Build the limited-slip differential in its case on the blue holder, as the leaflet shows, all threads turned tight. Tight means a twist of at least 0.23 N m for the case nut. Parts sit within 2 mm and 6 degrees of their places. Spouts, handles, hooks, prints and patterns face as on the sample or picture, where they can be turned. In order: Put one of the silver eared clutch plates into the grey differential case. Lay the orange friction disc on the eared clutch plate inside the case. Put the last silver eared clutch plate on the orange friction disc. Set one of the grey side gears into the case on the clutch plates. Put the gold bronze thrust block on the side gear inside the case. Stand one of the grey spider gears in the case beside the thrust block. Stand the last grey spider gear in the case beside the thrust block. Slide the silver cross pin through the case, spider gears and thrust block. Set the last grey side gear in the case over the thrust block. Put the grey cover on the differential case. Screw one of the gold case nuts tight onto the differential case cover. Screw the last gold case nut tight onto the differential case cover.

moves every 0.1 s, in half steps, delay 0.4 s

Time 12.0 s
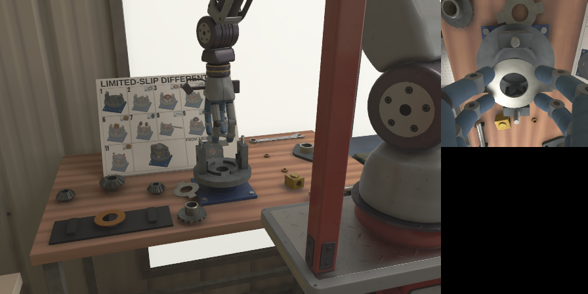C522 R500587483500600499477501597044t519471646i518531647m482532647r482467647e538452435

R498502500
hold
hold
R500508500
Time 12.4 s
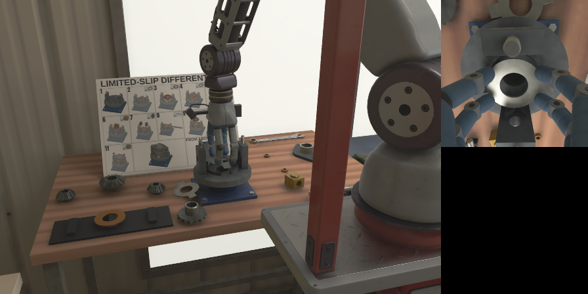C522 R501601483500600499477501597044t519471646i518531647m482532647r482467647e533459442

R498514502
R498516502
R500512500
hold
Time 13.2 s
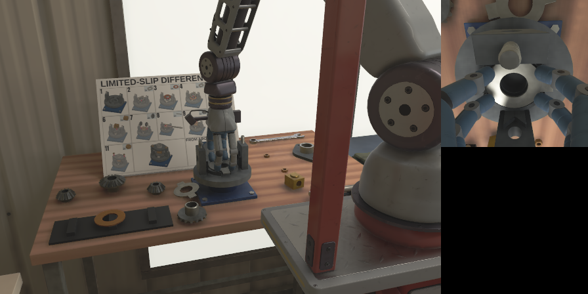C522 R501605483500600500477500597044t519471646i518531647m482531647r482467647e531461444

Rt500502499i500494498m500493498r500508498
Rt500494500i500504500m500503500r500499500
Rt500492500i500508500m500507500r500495500
Rt500491501i500509501m500508500r500495500
Rt500495500m500508500r500494500
Rt500499500i500504500r500496500
Ri500504500m500501500r500499500
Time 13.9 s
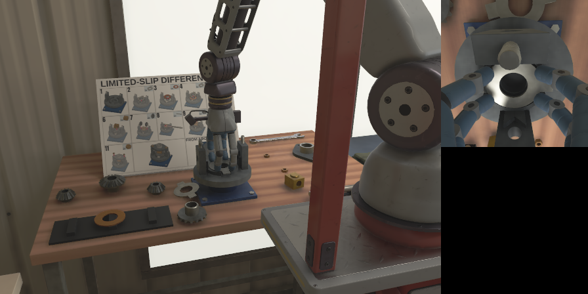C522 R501605483501600500477501597047t519468646i518531646m482532646r482467646e531461444

Rm500499500
Ri500502500r500501500
Ri500499500
Ri500498500m500499500
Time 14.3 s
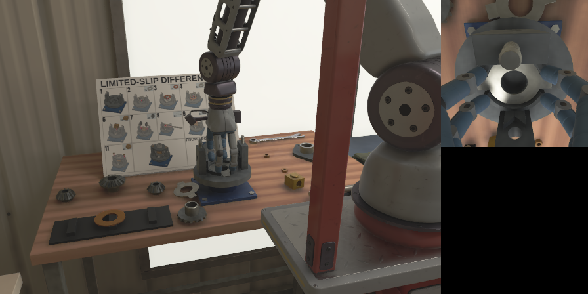C522 R501605483500600500477500597060t519462646i518538647m482540646r482461647e531461444

Rr500502500
R500498500t500497500i500501500m500501500r500499500
R500484500t500496500i500503500m500503500r500497500
R500466500
R498440500500498500500
R495424497500496500500
R478412487500486500500
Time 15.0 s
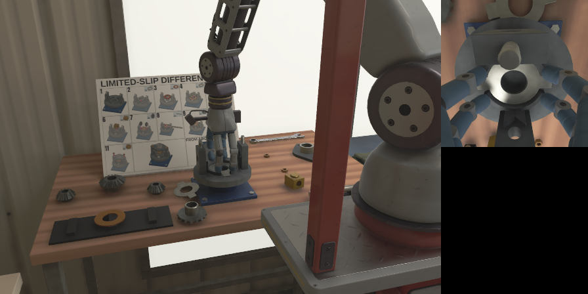C522 R501604483500600500477501597062t519461646i518539647m482539646r482461646e531461444

R459416474500476500500
R435436461500462500500
R419464451500454500500
R408494444500448500500
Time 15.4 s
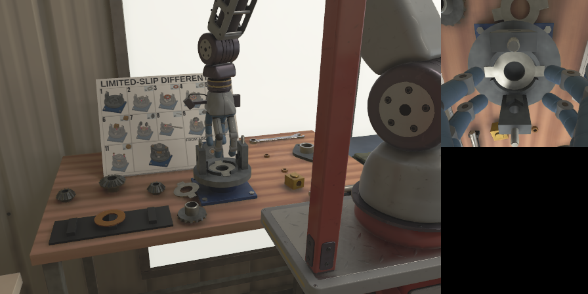C522 R500592483500600500475500597067t519458646i518542647m482542646r482458646e535455438

R407512442500448500500
R408524444500448500500
R410528445500448502500
R410530445500446502500
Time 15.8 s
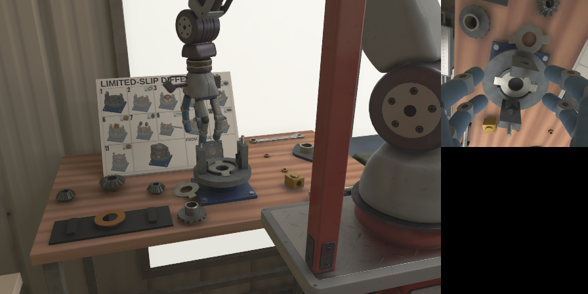C522 R486580475500600500449500586067t519458646i518542647m482542646r482458646e535450428

R408530444500446502500
R408532444500448500500
R410536447500448500500
R413542447500448502500
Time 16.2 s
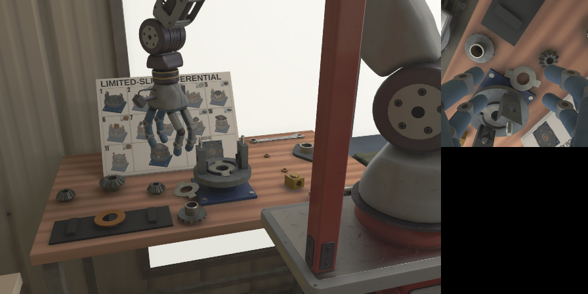C522 R468585463500600500422500562067t519458646i518542647m482542646r482458646e524454424

R419550451500452502500
R428558455500462502500
R441566464500472500500
R464560477500484500500
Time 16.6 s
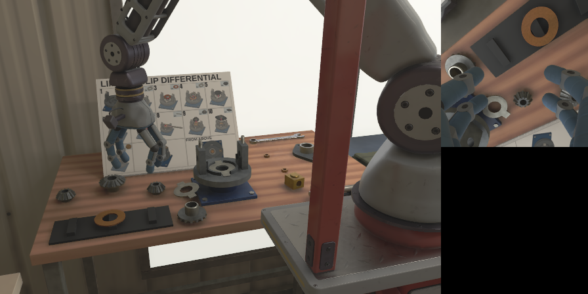C522 R449592452500600500404500529067t519458646i518542647m482542646r482458646e511462421

R482546490
R495524497
R498510500500500502500
hold
